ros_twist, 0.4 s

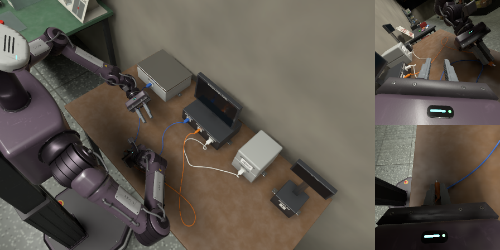R 316 -65 828, -3 71 -71, 100 4 0, 11. L 467 -34 939, -20 -96 -18, -82 27 -51, 30. Base. Camera 37 -641 2069, 41 34 -85, 73 -68 8

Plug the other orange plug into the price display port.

right_twist: {linear: {x: 0.078, y: -0.070, z: 0.144}, angular: {x: -0.01, y: 0.01, z: -0.47}}
right_gripper: {position: 0.000}
left_twist: {linear: {x: 0.000, y: 0.000, z: 0.000}, angular: {x: 0.00, y: 0.00, z: 0.00}}
left_gripper: {position: 0.030}
cmd_vel: {linear: {x: 0.000, y: 0.000}, angular: {z: 0.000}}
